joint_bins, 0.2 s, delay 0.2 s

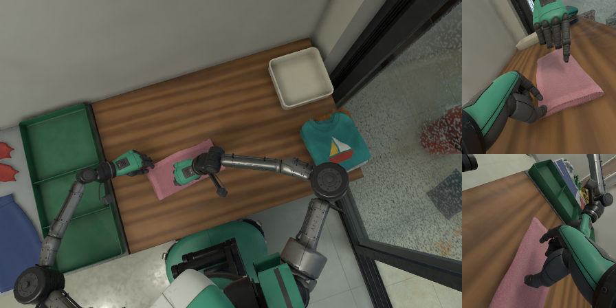R joints 106 48 -111 111 108 -39 -48, 450 -48 57, 16 2 -99, -10 99 0, 53, tips 15 1 124, 15 93 126, 6 43 74, -10 41 66, -21 39 59. L joints 76 47 -83 82 131 -51 -63, 525 86 24, -13 -34 -93, -26 92 -30, 3, tips 15 -33 124, 16 -60 125, 6 -44 75, -10 -40 66, -21 -39 60. Torso joints 204. Base. Camera 301 -155 1164, 16 -5 -99, -32 -95 0

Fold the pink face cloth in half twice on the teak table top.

128 128 128 128 128 128 128 140 128 128 128 128 128 128 128 128 128 128 128 128 128 128 128 133 129 124 130 131 129 129 100 128 141 127 128 119 128 128 128 128 128 128 128 128 128 128 128 128 128 128
